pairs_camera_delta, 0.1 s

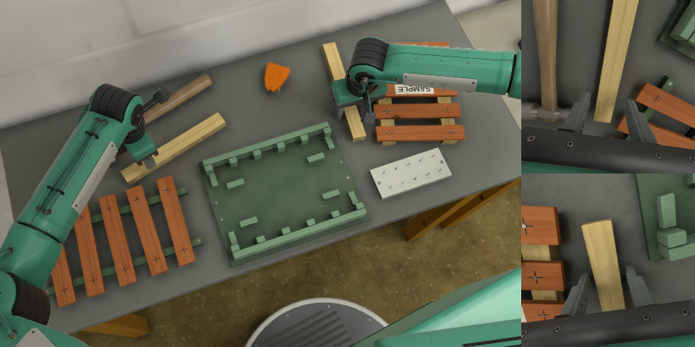R 211 -148 1165, -1 34 94, -97 22 -9, 48. L -252 -43 1068, 0 35 94, 57 77 -29, 48. Base. Camera 1060, 0 -34 -94

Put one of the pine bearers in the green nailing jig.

R: grip=-40 | L: position x=+0 y=+0 z=+0 | base forward=+0 left=+0 turn_left=+0.0
